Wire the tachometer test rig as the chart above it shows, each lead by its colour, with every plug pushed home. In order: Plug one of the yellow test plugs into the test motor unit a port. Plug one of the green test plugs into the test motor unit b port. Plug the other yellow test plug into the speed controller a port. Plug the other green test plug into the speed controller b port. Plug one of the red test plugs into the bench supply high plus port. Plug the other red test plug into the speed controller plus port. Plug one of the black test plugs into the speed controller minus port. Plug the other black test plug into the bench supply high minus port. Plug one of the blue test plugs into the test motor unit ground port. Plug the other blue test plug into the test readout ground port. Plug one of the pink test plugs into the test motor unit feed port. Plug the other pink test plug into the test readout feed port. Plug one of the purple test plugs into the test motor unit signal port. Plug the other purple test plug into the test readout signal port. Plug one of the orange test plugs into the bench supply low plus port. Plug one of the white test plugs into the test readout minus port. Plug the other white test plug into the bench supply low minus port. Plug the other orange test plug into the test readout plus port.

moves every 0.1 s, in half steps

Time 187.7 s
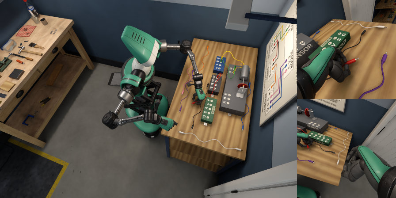C560 R502778367513594532590502457009t518530606i518564608m507543574r490540566l478539559e401774373 L558829429468593481445498584000t517463606i519445607m507457567r490460559l479460554e547784542

L500448500m500499498r500499498l500499499
L500458500t501497499i501503499l500499499
L500474500
hold
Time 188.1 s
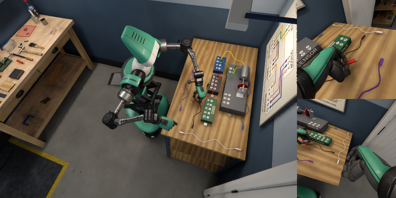C560 R502778367513594532590502457009t518530606i518564608m507543574r490540566l478539559e401774373 L558821429468593481445498584000t517464606i519445607m507456565r490459558l479459553e547781543

hold
L500500500
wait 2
L506482512504502495500t500495498i500504498r500499499
L516462526505504489500m500500499l500499499
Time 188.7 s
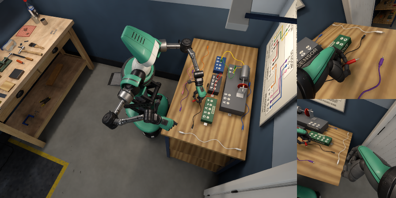C560 R502778366513594532590502457009t518530606i518564608m507543574r490540566l478539559e401774373 L559821430469593482446497584000t517463606i519445607m507456565r490459558l479459552e547780543

L525440540509506481500t501494497i501505497m500499498
L531428550512506477500i501504498r499499498e500448527
L534424555514506473500i501505498l500500499
L536434559516508475500t501493496i501506497
